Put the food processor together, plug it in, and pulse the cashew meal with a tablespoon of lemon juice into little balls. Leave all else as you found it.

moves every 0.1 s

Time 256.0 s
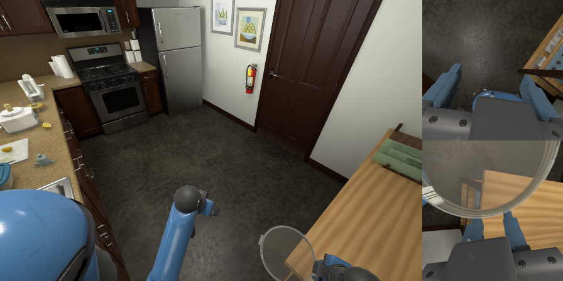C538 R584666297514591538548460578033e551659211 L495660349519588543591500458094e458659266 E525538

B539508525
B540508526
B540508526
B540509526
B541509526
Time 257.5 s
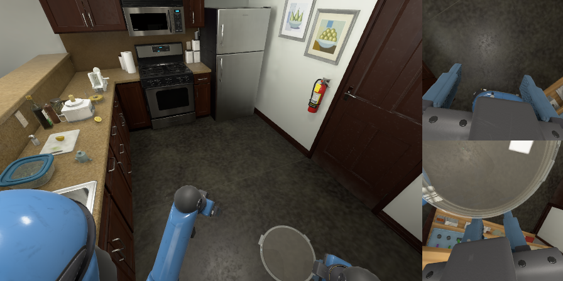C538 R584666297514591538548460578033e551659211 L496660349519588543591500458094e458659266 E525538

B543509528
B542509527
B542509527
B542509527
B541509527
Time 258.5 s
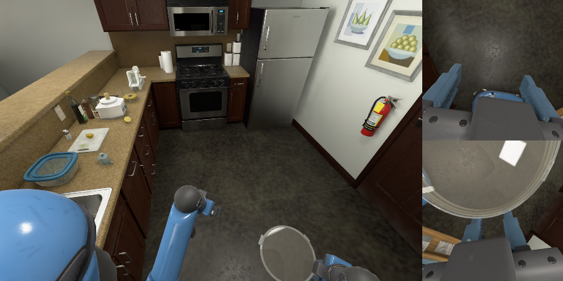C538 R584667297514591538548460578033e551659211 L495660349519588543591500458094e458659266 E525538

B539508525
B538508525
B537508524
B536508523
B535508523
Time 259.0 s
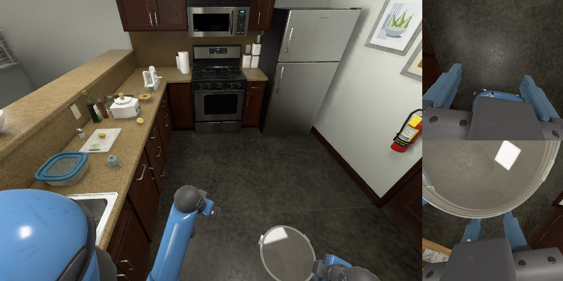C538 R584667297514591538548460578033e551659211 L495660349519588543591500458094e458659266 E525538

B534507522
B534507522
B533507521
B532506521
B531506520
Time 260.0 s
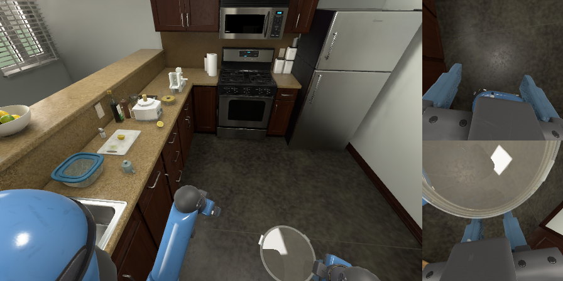C538 R584666297514591538548460578033e552659212 L496660349519588543591500458094e458659267 E525538

B523504515
B522504515
B521504514
B520504513
B519504512
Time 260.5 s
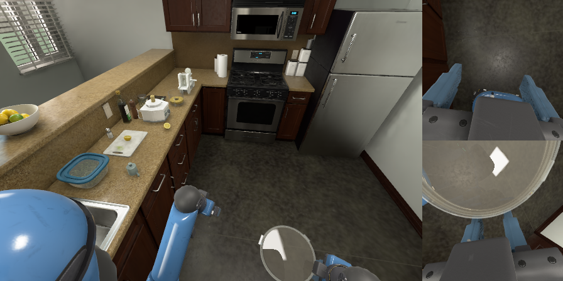C538 R584666297514591538548460578033e552659213 L495660349519588543591500458094e458659267 E525538

B517504511
B516503510
B514502509
B513502508
B511503507
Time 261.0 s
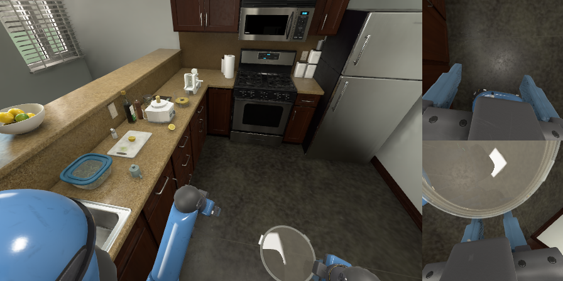C538 R584666297514591538548460578033e552659213 L495660349519588543591500458094e458659267 E525538

B510502506
B508501506
B507501505
B506502503
B504501502
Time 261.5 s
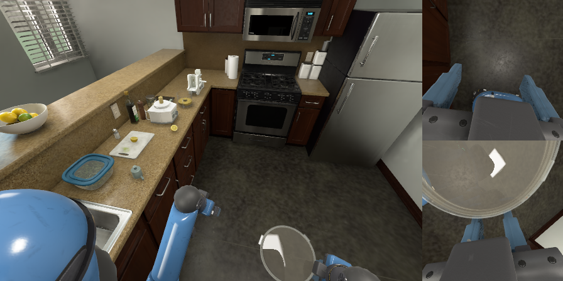C538 R584666297514591538548460578033e552659214 L495660349519588543591500458094e458659268 E525538

B502500502
hold
B501500500
B502500500
B503499502
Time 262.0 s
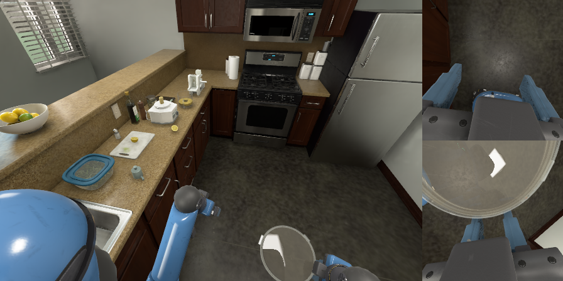C538 R584666298514591538548460578033e552659214 L496660349519588543591500458094e458659268 E525538

B504498503
B505498503
B507498503
B508497504
B509497505
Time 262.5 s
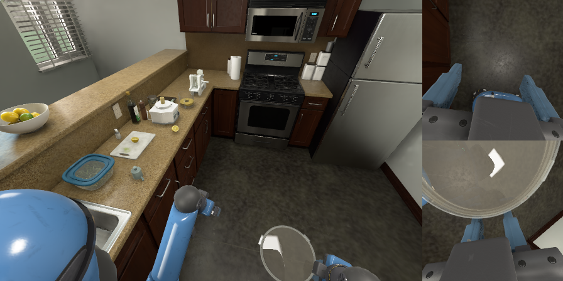C538 R584666297514591538548460578033e552659214 L496660349519588543591500458094e458659268 E525538

B510497506
B512496506
B513496506
B514496507
B515495508
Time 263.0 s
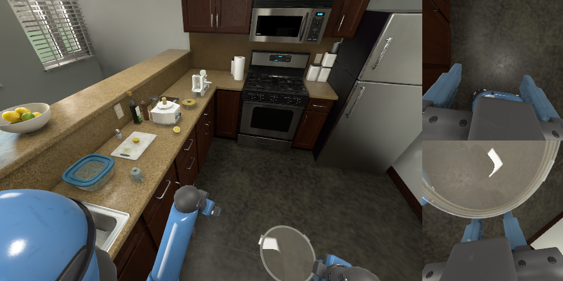C538 R584666297514591538548460578033e551659213 L496660349519588543591500458094e457659267 E525538

B516494509
B517494510
B518494510
B519494510
B521493511
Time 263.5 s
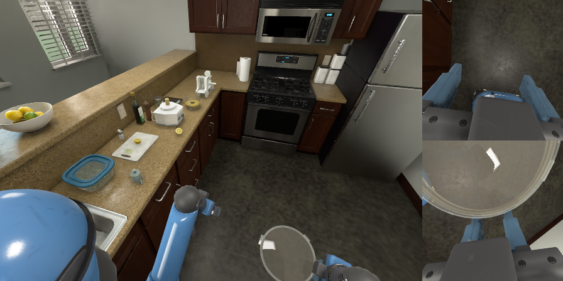C538 R584666297514591538548460578033e551659213 L496660349519588543591500458094e457659267 E525538

B522493512
B523493512
B524492513
B525492513
B525492514
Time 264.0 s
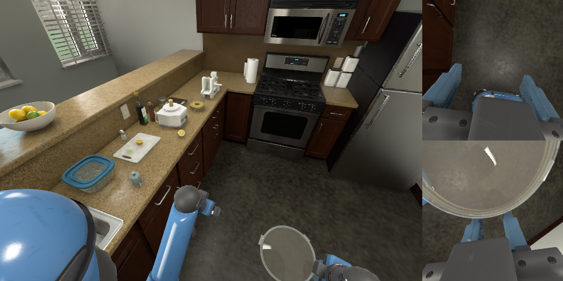C538 R584666297514591538548460578033e551659213 L495660349519588543591500458094e457659267 E525538

B526491514
B528491515
B529491516
B530491516
B531490516
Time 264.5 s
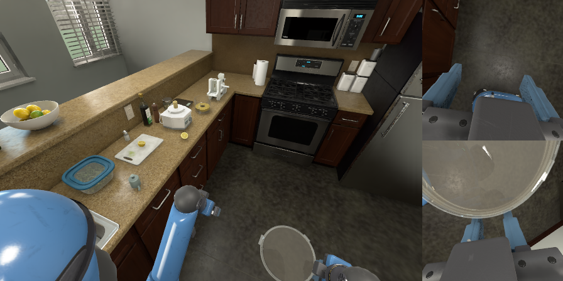C538 R584666297514591538548460578033e551659212 L496660349519588543591500458094e457659267 E525538

B531490517
B532489517
B533489517
B534489518
B535489519
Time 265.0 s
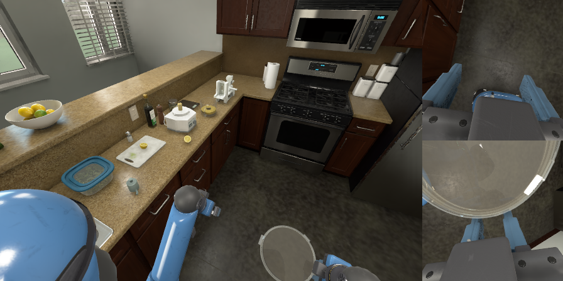C538 R584666298514591538548460578033e550659212 L496660349519588543591500458094e457659267 E525538

B535489519
B536489519
B537489520
B537488520
B538488520
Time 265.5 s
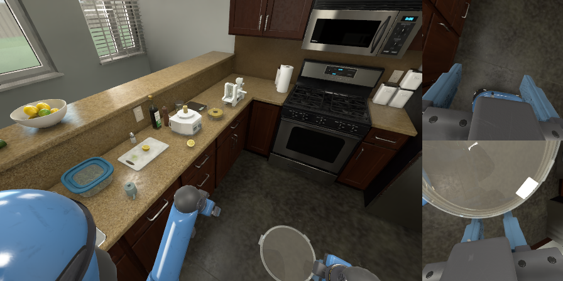C538 R584666297514591538548460578033e550659212 L496660349519588543591500458094e457659267 E525538

B539488521
B539488521
B539487521
B540487522
B541487522
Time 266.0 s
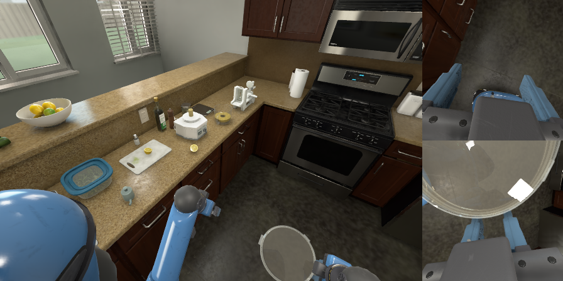C538 R584666297514591538548460578033e550659212 L496660349519588543591500458094e457659267 E525538

B541487522
B541487522
B542487522
B542487523
B542487523
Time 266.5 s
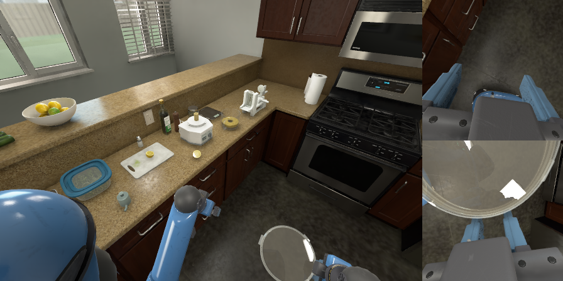C538 R584666297514591538548460578033e550659212 L495660349519588543591500458094e457659267 E525538

B543486523
B543486523
B543487523
B543487523
B544486523
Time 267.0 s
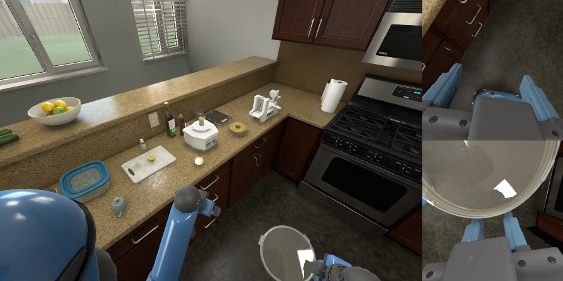C538 R584666297514591538548460578033e550659212 L495660349519588543591500458094e456659267 E525538

B543486523
B543486523
B543486523
B544486523
B544487523
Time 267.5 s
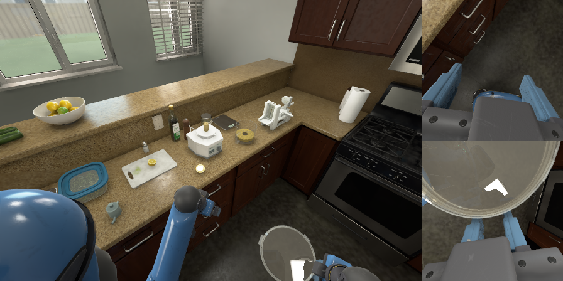C538 R584666298514591538548460578033e550659212 L495660349519588543591500458094e456659267 E525538

B543487523
B543486524
B543486524
B543487523
B543487522
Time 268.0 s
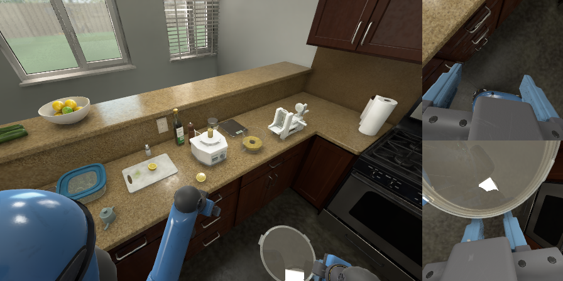C538 R584666297514591538548460578033e550659212 L495660349519588543591500458094e456659267 E525538

B542486522
B542487523
B542487523
B541487522
B541487522
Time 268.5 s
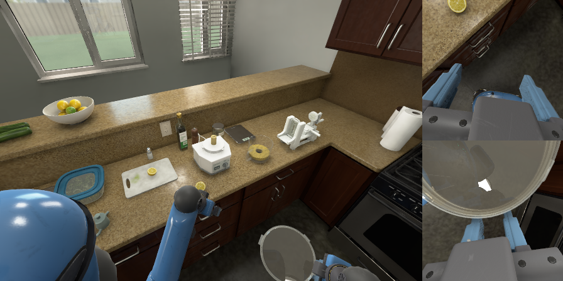C538 R584666297514591538548460578033e550659212 L495660349519588543591500458094e457659266 E525538

B541487522
B540487521
B539488521
B539488521
B538488521
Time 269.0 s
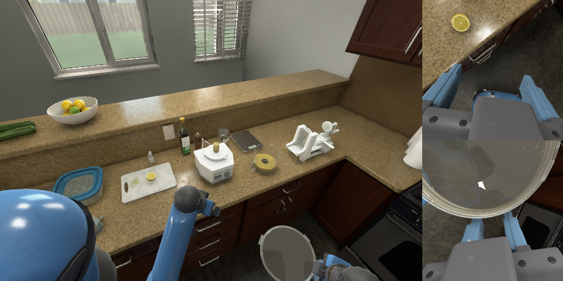C538 R584666297514591538548460578033e550659212 L495660349519588543591500458094e457659267 E525538

B538488520
B537488520
B537488520
B536488519
B535489518
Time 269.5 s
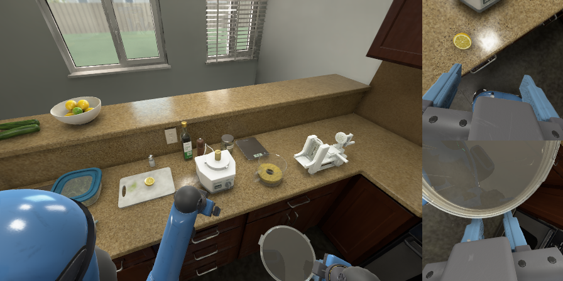C538 R584666297514591538548460578033e550659212 L495660349519588543591500458094e457659267 E525538

B534489518
B534489518
B533490518
B532490517
B531490517
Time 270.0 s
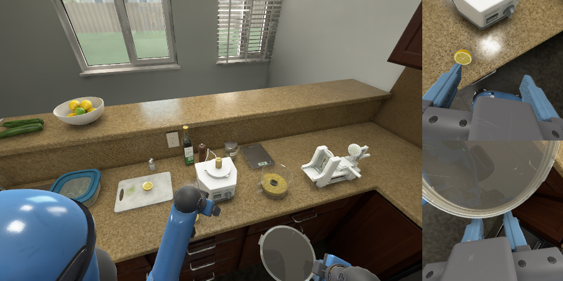C538 R584666297514591538548460578033e551659212 L496660349519588543591500458094e457659267 E525538

B530490517
B529491516
B528491515
B528491514
B527491514
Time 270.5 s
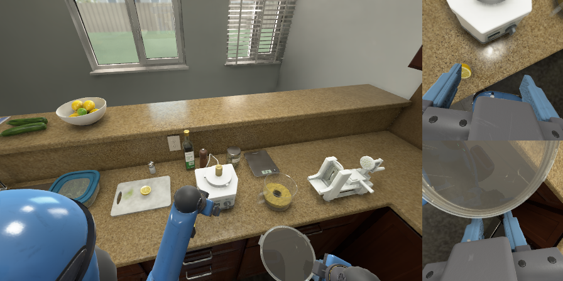C538 R584666297514591538548460578033e551659213 L496660349519588543591500458094e457659267 E525538

B526492514
B524492513
B523492513
B522493512
B522493511
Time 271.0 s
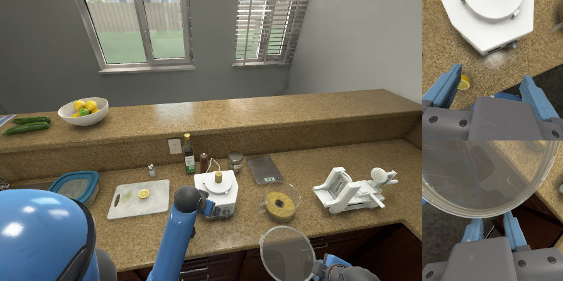C538 R584666297514591538548460578033e551659213 L495660349519588543591500458094e457659267 E525538

B521493511
B519494511
B518494510
B517494509
B516495508
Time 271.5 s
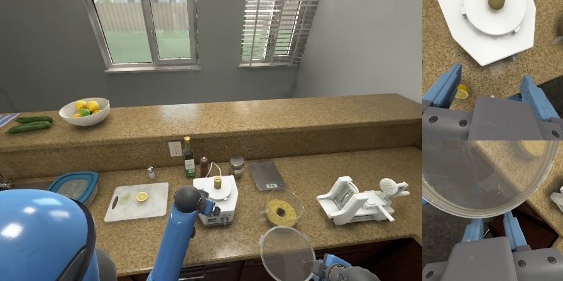C538 R584667297514591538548460578033e551659213 L495660349519588543591500458094e457659267 E525538

B514496508
B513495507
B512496507
B512496506
B510497505
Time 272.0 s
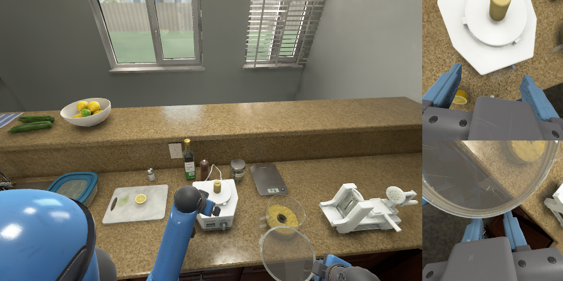C538 R584666297514591538548460578033e552659213 L496660349519588543591500458094e458659268 E525538

B509497505
B507498504
B506498503
B505498503
B504498502
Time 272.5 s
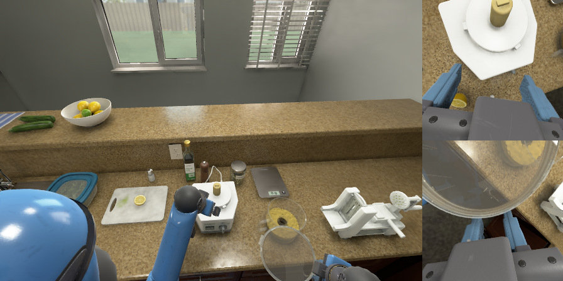C538 R584666297514591538548460578033e552659214 L496660349519588543591500458094e458659268 E525538

B503499501
hold
hold
hold
hold
